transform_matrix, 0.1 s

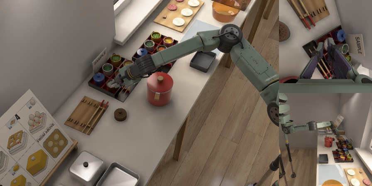R 920 147 111, 59 5 -81, 76 -38 53, 10. Base. Camera 335 884 1247, 32 -52 -79, -84 -54 1
matrix: 0.280 0.758 0.589 0.920 0.924 -0.378 0.048 0.147 0.259 0.531 -0.806 0.111; gripper: 0.010
base: 0.000 0.000 0.000

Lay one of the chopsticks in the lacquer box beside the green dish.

matrix: 0.146 0.797 0.586 0.915 0.974 -0.221 0.058 0.184 0.175 0.562 -0.808 0.112
